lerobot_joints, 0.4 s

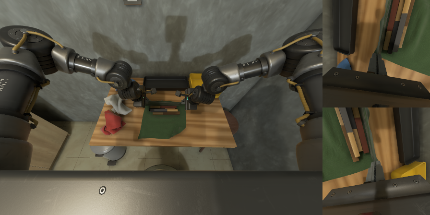R joints 98 26 -120 119 -49 -35 82, 533 -136 73, 49 20 -85, 87 0 49, 2. L joints 97 20 -116 115 -53 -30 82, 537 90 83, 44 -21 -87, -88 6 -46, 2. Torso joints 717. Base. Head 0 55. Camera 122 0 602, 57 0 -82, 0 -100 0
{"right_j1.pos": 97.6, "right_j2.pos": 26.1, "right_j3.pos": -120.3, "right_j4.pos": 119.2, "right_j5.pos": -48.8, "right_j6.pos": -35.5, "right_j7.pos": 81.6, "right_grip.pos": 2, "left_j1.pos": 97.2, "left_j2.pos": 20.1, "left_j3.pos": -115.5, "left_j4.pos": 114.9, "left_j5.pos": -53.4, "left_j6.pos": -30.1, "left_j7.pos": 82.4, "left_grip.pos": 2, "t1.pos": 717.2, "forward.pos": 0.0, "left.pos": 0.0, "turn_left.pos": 0.0, "pan.pos": 0.0, "tilt.pos": 55.1}

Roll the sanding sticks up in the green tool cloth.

{"right_j1.pos": 91.3, "right_j2.pos": 29.8, "right_j3.pos": -121.5, "right_j4.pos": 126.0, "right_j5.pos": -40.9, "right_j6.pos": -53.0, "right_j7.pos": 73.4, "right_grip.pos": 2, "left_j1.pos": 93.5, "left_j2.pos": 21.5, "left_j3.pos": -118.7, "left_j4.pos": 123.3, "left_j5.pos": -49.6, "left_j6.pos": -47.0, "left_j7.pos": 83.3, "left_grip.pos": 5, "t1.pos": 717.9, "forward.pos": 0.0, "left.pos": 0.0, "turn_left.pos": 0.0, "pan.pos": 0.1, "tilt.pos": 55.0}
